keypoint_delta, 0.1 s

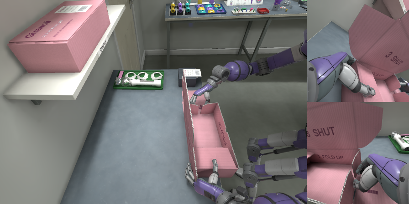R 218 711 604, -3 77 -63, -100 3 8, 26, tips 16 34 121, 20 71 124, 4 78 124, -13 86 122. L 153 681 272, 12 34 93, 98 -18 -6, 85, tips 35 4 123, 21 -95 125, 4 -97 125, -13 -98 122. Base. Camera 1552, -5 73 68, 100 6 0

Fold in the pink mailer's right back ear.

R501502482519492490473495497t499482503i501506501m500498501r500491500 L503508500495503501503498500t480496502i500501500m500501500r500500500 B500500500
